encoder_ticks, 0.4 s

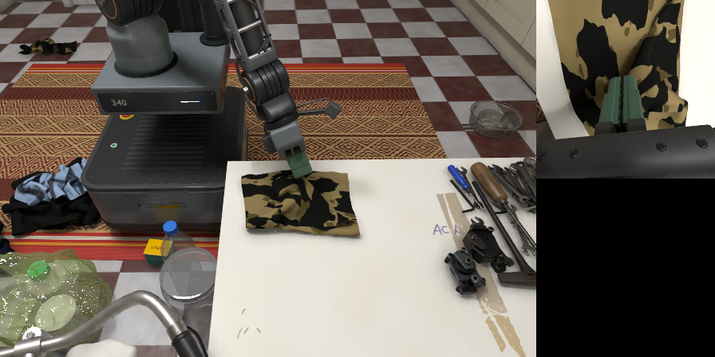R joints -50 39 116 23 -8 -68, 393 376 463, 39 38 -84, 91 -1 42, 2. Torso joints 121. Camera 909 313 983, -69 -1 -73, 0 100 -1
1483,2489,3367,2308,1957,1271,2,121

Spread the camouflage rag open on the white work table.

1430,2528,3402,2306,1883,1323,0,121
